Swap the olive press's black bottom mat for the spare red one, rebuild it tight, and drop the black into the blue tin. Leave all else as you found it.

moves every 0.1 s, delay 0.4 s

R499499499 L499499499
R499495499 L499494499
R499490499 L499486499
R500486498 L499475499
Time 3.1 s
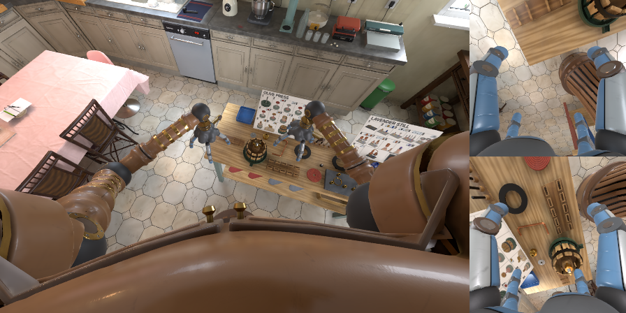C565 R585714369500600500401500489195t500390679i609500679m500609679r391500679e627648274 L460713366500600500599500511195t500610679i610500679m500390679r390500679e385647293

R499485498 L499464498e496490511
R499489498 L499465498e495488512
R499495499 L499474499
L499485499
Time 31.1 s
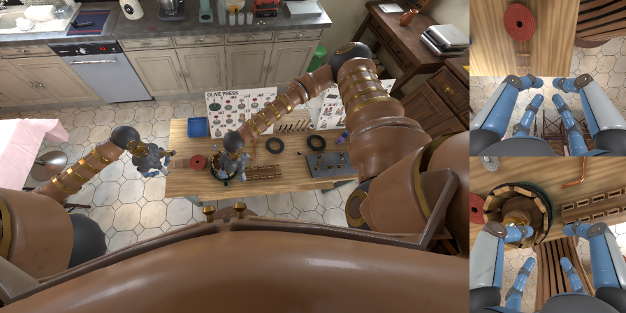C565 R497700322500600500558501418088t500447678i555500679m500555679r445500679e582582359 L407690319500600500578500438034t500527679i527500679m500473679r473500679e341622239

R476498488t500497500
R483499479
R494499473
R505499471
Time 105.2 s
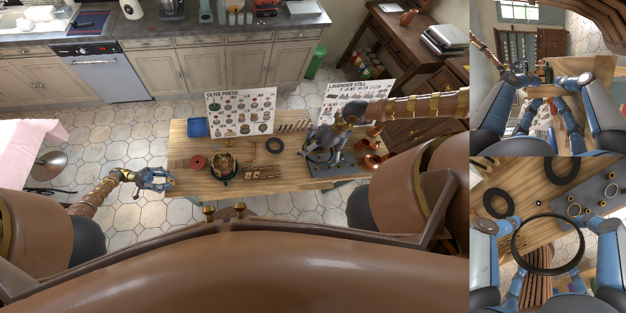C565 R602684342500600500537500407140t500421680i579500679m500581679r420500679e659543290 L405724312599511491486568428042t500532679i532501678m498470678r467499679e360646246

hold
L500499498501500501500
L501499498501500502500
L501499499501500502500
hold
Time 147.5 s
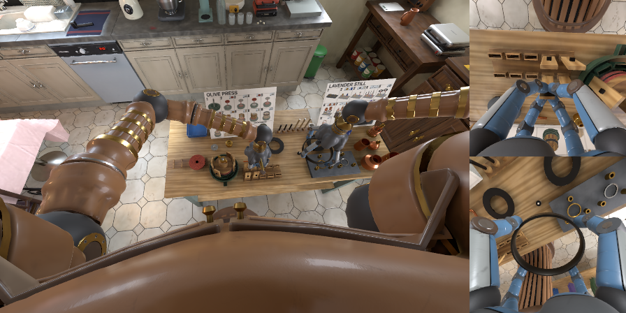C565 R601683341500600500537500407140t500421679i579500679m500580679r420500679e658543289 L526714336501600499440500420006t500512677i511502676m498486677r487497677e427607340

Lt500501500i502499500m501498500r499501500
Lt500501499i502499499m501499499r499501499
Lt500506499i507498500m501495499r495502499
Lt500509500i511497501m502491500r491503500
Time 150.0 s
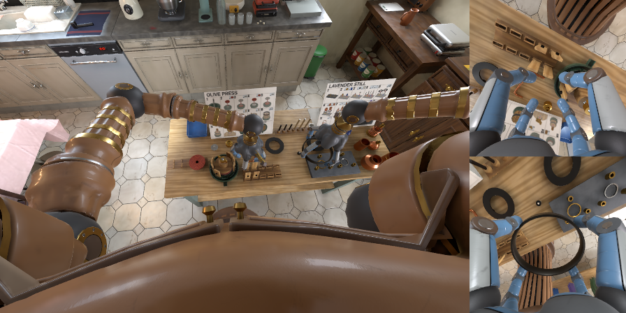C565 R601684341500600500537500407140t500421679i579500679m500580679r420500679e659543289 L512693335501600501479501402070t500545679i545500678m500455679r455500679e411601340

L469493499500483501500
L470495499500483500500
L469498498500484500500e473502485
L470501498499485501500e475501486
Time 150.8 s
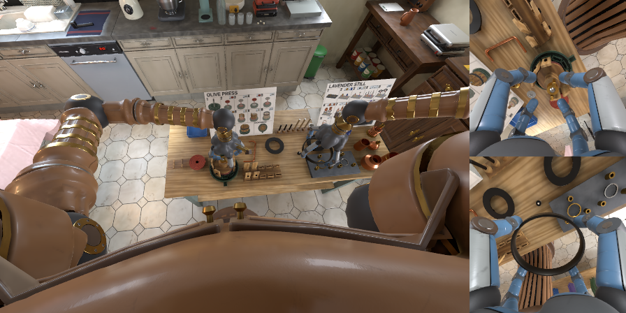C565 R601684341500600500537500407140t500421679i579500679m500580679r420500679e659543289 L486687335500600500530500405070t500545679i545500678m500455679r455500679e384602330

hold
hold
Lt500503501i505500502m500497501r495500502
Lt500519505i526500505m500481505r477500504
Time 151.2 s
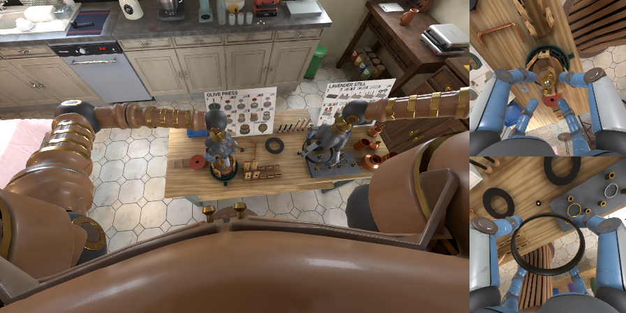C565 R602684341500600500537500407140t500421679i579500679m500580679r420500679e659543289 L481689335500600500541500409070t500545679i545500678m500455679r455500679e378604325

Lt500537505i557500503m500458505r443500503
Lt500554500i579500488m500445500r421500488
Lt500543496i567500480m500454495r431500480
Lt500525495r461500482
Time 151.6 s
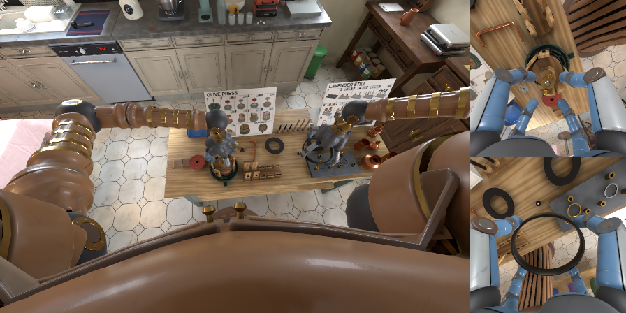C565 R602684341500600500537500407140t500421679i579500679m500580679r420500679e659543289 L481688335499600500541500409073t500547679i548500680m500454679r453500680e379603326

Lt500513497i517500489r484500490
Li513500490r487500490
Lt500503499
Lt500498500m500499500
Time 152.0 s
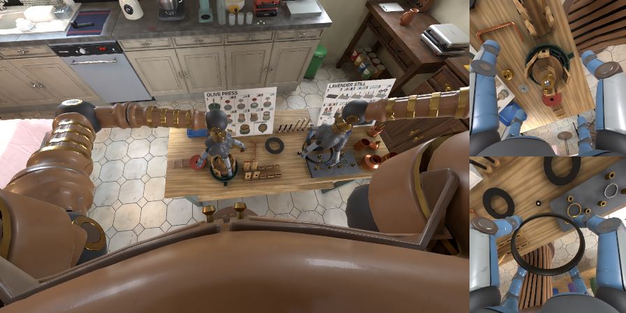C565 R602684341500600500537500407140t500421679i579500679m500580679r420500679e659543289 L481688335499600500541500409187t500603681i629500670m500397681r371500670e379603326

Rt499518499i467503496 L499502499t500492500m500505500
L499508499t500487500m500511500
L499515499t500489500m500511500
L499522499t500491500m500511500
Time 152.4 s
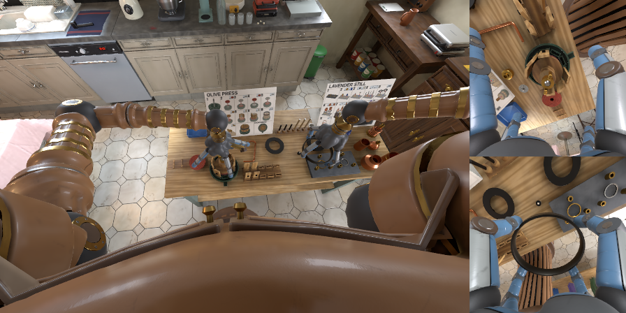C565 R602684341500600500537500407140t500421679i579500679m500580679r420500679e659543289 L481688335499600500541500409195t500611679i645500659m500391679r355500659e379603326

L499526498t500494500m500511500e503512496
L499527498t500495500m500511500e503511497
L500526499501500499500t500495500m500511500e503511496
L499526499t500493500m500511500e503513495
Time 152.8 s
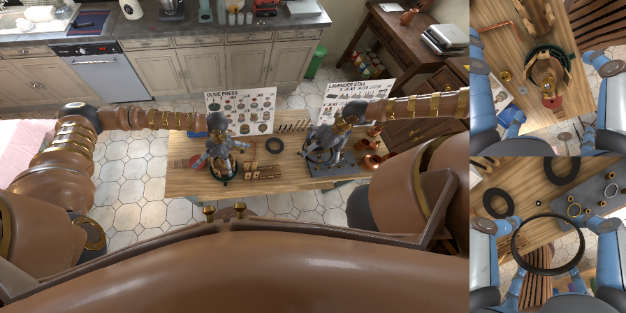C565 R602684341500600500537500407140t500421679i579500679m500580679r420500679e659543289 L481694335499600500541500409176t500598679i645500658m500402679r354500658e379605325

L499526499t500492500m500511500e504512496
L499527499t500492500m500511500e505513496
L499525498t500492500m500511500e505512496
L499522499t500492500m500510500e505511496
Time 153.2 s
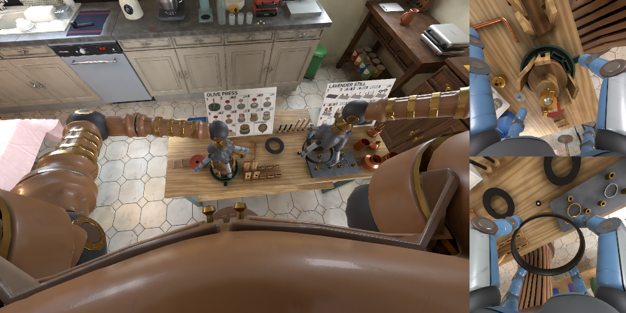C565 R602684341500600500537500407140t500421679i579500679m500580679r420500679e659543289 L481706335500600500541500409155t500590679i645500658m500415679r354500658e380611323

L499518499t500492500m500505500e504509497
L499513499t500492500m500503500e503506498
L499509500t500492500
L500506499t500497500
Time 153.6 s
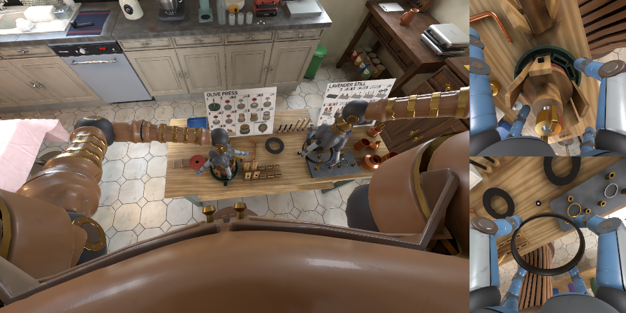C565 R602684341500600500537500407140t500421679i579500679m500580679r420500679e659543289 L481717335500600500541500409132t500580679i645500658m500429679r354500658e382616321

L499504498t500495500m500501500
Lt500495499m500508499r501500500
Lt500489498i497500503m500518497r504500503
L499503498t500483497i492500506m500526495r507500506
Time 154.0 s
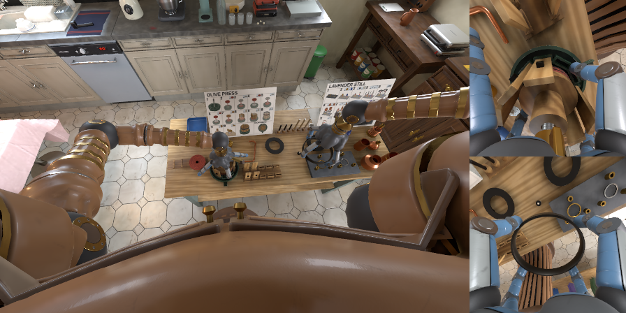C565 R602684341500600500537500407140t500421679i579500679m500580679r420500679e659543289 L481723336500600500541500409117t500570679i645500658m500433679r354500658e383619320

Lt500486498i490500508m500517497r508500506
Lt500479496i492500506m500521495r508500506
Lt500468492i492500506m500535488r508500506
Lt500467491i492500505m500536486r508500505
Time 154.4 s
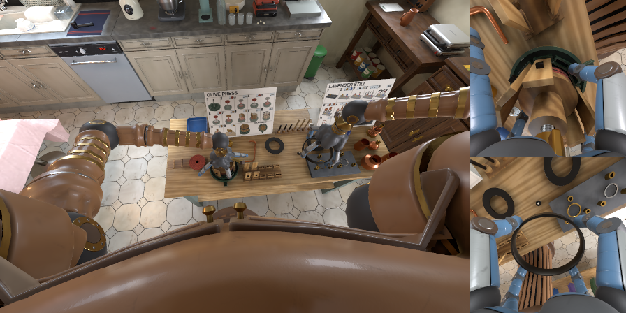C565 R602684341500600500537500407140t500421679i579500679m500580679r420500679e659543289 L481723335500600500541500409106t500568679i644500660m500443677r357500660e383620320

Li492500505r508500505
Li492500505r508500505
L499499499500500500500i492500505r508500505
Lr509500505
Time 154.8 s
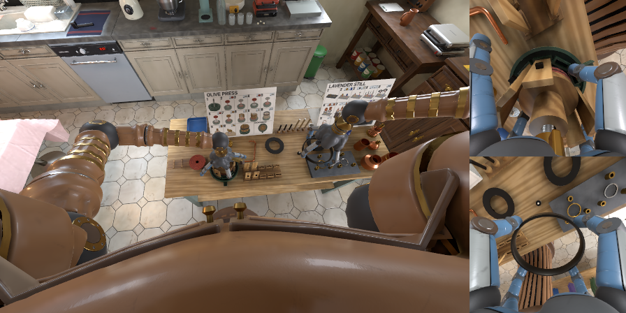C565 R601684341500600500537500407140t500421679i579500679m500580679r420500679e659543290 L481724335500600500541500409102t500568679i633500668m500446677r366500667e383620320

L499500499
Lr504500502
Lr503500501
Lr503500501
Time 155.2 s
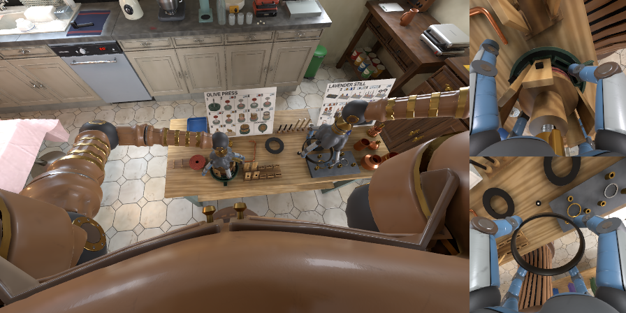C565 R602684341500600500537500407140t500421679i579500679m500580679r420500679e659543289 L481723335500600500540500409102t500568679i623500674m500446677r377500674e383620320

hold
hold
L499501499
L499502499
hold
L498502500
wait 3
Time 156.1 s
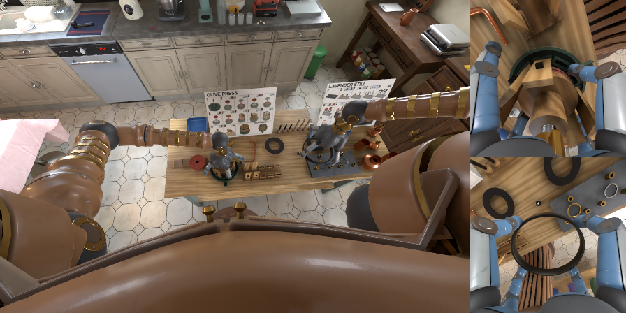C565 R602684341500600500537500407140t500421679i579500679m500580679r420500679e659543289 L481724335500600500540500409102t500567679i621500676m500446677r384500677e383620320

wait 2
L498500499
L498498499
L498496499
L499494499
L500493498t500468490m500542483
L500492498
L500493498t500469490
L499494499m500544481
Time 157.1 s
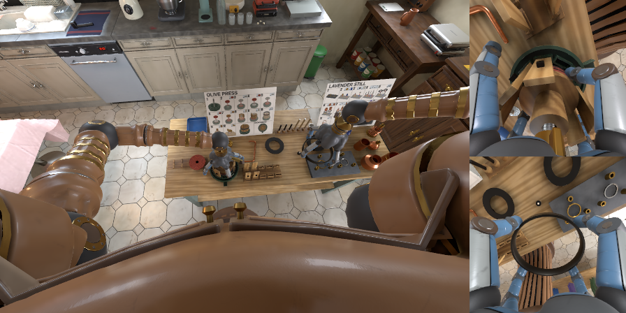C565 R601684341500600500537500407140t500421679i579500679m500580679r420500679e659543289 L481723335500600500541500409092t500559677i621500676m500447677r384500677e383620319

L499494500
L499490500
L499487499
L499484499e500491505
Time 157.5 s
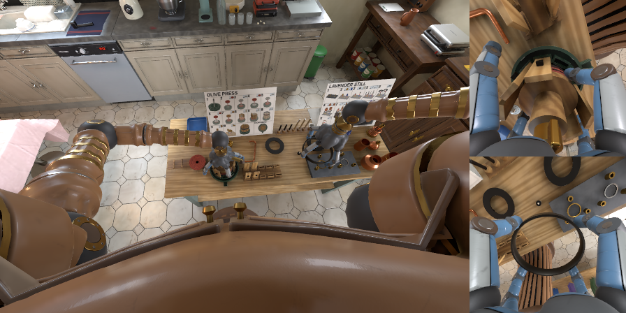C565 R602684341500600500537500407140t500421679i579500679m500580679r420500679e659543289 L481721335500600500541500409091t500557677i621500676m500446678r384500677e383619320

L499481499e500489506
L499478499e499490505
L499476499e498490505
L499477499e499490505
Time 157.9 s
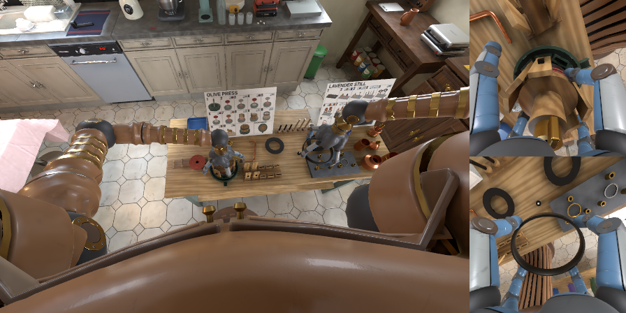C565 R602684341500600500537500407140t500421679i579500679m500580679r420500679e659543289 L481717335500600500541500409091t500557677i621500676m500446678r384500677e382618320

L499481498e500492504
L499487499
L499491499
hold
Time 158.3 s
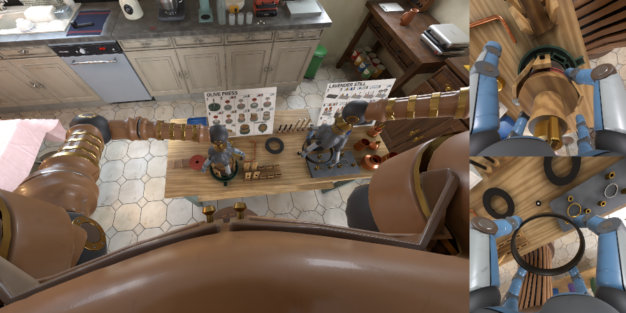C565 R602684341500600500537500407140t500421679i579500679m500580679r420500679e659543289 L481709335500600500541500409091t500557677i621500676m500446678r384500677e380613322

hold
hold
L499494499
L499490499
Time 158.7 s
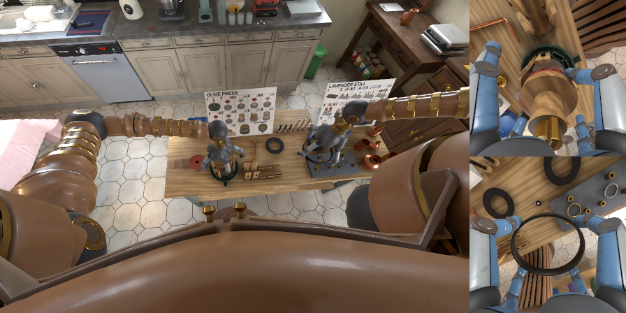C565 R602684341500600500537500407140t500421679i579500679m500580679r420500679e659543289 L481703335500600500541500409091t500557677i621500676m500446678r384500677e380610323

L499485499t500471491m501545480
L500481499
L500477498e500488506
L499476498
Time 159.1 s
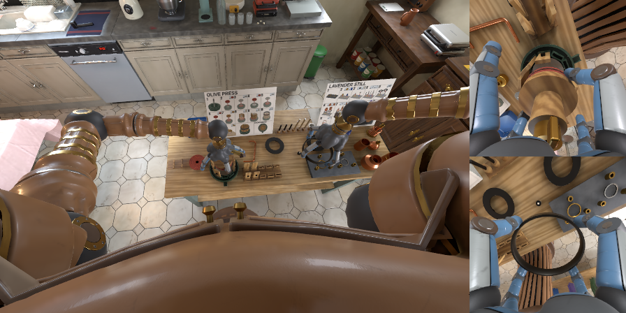C565 R602684341500600500537500407140t500421679i579500679m500580679r420500679e659543289 L481702335500600500540500409091t500557677i621500676m500446678r384500677e380610323

L499481499
L496488499
L478496502500497501500
L458503504500494500500e467493478
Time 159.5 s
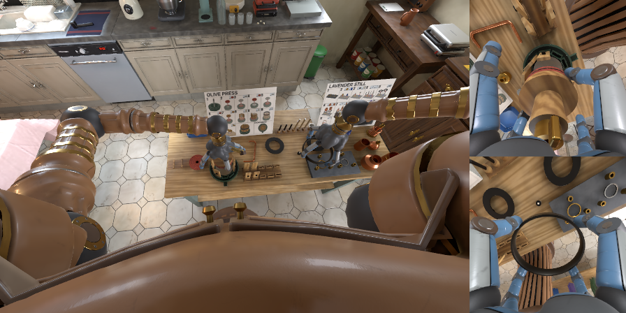C565 R602684341500600500537500407140t500421679i579500679m500580679r420500679e659543289 L481695335500600500541500409091t500558678i621500676m501447677r384500677e379607324

L447509505500494500500e458493470
L446511505500494500500e461494468
L457510503500494500500e471496474
L468508503500495500500e480496481
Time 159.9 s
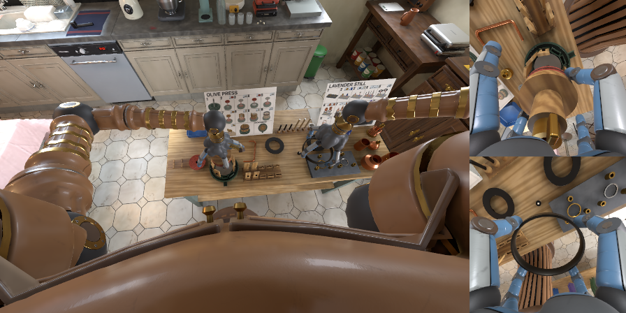C565 R601684341500600500537500407140t500421679i579500679m500580679r420500679e658543289 L477690336500600500542500409091t500558678i621500676m501447677r384500677e375604323

L473507502500496501500e484497484
L473506503500497501500e485496484
L472507502500497500500e485496483
L472508502500496500500e485497483
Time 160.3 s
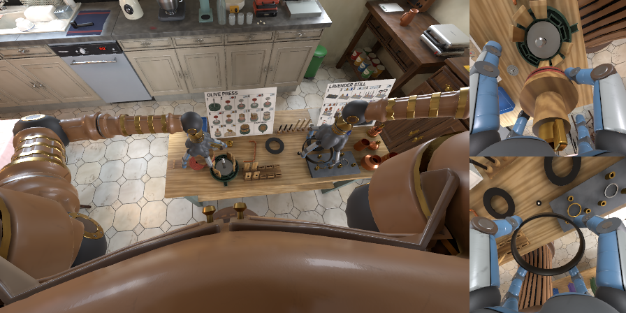C565 R602683341500600500537500407140t500421679i579500679m500580679r420500679e660543289 L457695338500600500551500414091t500558678i621500676m501447677r384500677e359602309

L472508502501496500500e487497484
L471509502501496500500e487497483
L463513503500495500500m499544481e485498478
L455518504500494500500e484499474
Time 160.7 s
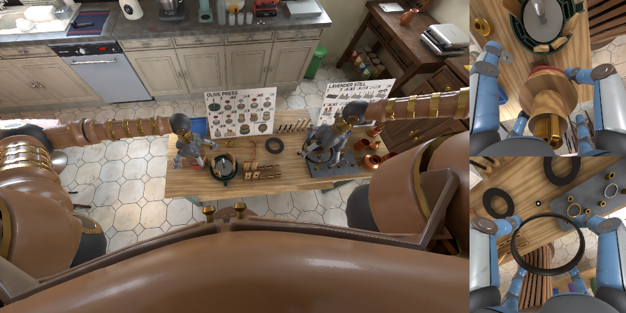C565 R602684341500600500537500407140t500421679i579500679m500580679r420500679e659543289 L444699340500600500555500417091t500558678i621500676m501447677r384500677e351601301

L455523504500494500500e487502475
L460525503500494500500e492506480
L468527502500495500500e496509485
L476527502501496500500e500512490
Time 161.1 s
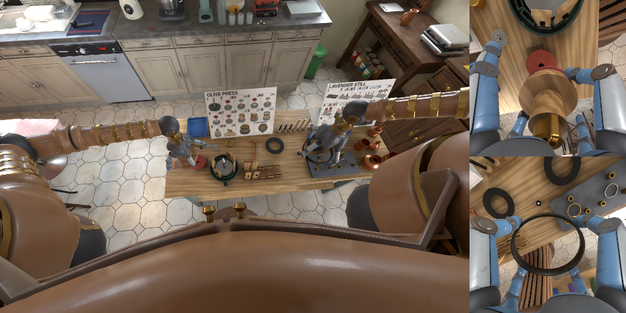C565 R602684341500600500537500407140t500421679i579500679m500580679r420500679e659543289 L431705341500600500561500420091t500558678i621500676m501447678r384500677e345600292

L485524501e503512495
L492520500501499501500e504511499
L496513499e504509501
L499507499500499500500e503506501
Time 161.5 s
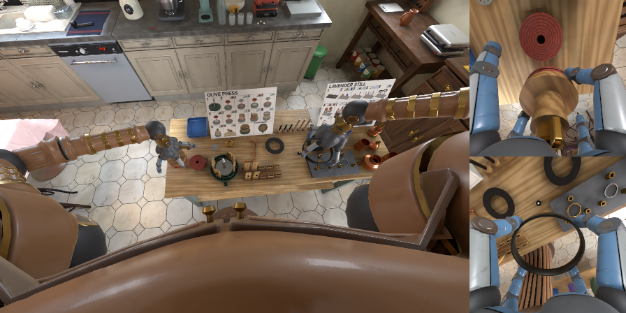C565 R602684341500600500537500407140t500421679i579500679m500580679r420500679e660543289 L414717343500600499567499426091t500558678i621500676m500447678r384500677e341602283

Le502502502
L500499499
hold
hold
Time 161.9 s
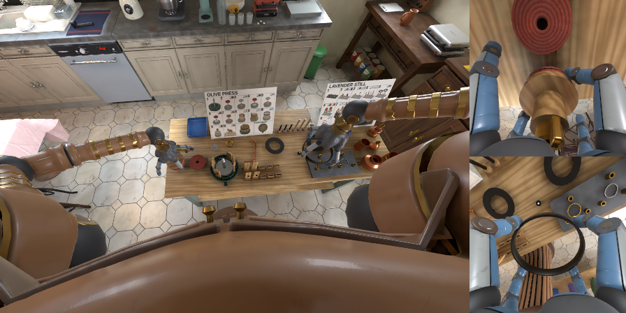C565 R602683341500600500537500407140t500421679i579500679m500580679r420500679e659543289 L409727344500600500569500428091t500558678i621500676m499447678r384500677e342607280

L500499499
L500501499
L500504499
L499505500
